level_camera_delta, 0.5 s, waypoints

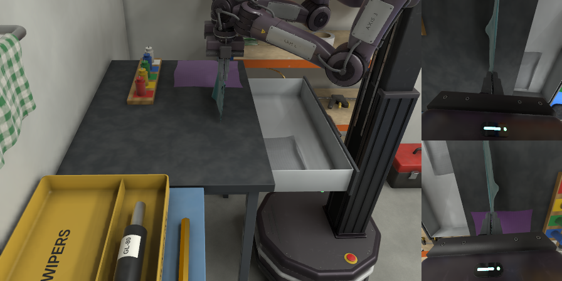R 39 483 1163, 0 100 0, -100 0 -4, 2. L 46 482 1013, -1 100 0, 100 1 3, 2. Base. Camera 1422, 1 58 81, 100 -1 0

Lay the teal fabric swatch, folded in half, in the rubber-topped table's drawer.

R617515584500500499498 L616515583500500500498 B500500500
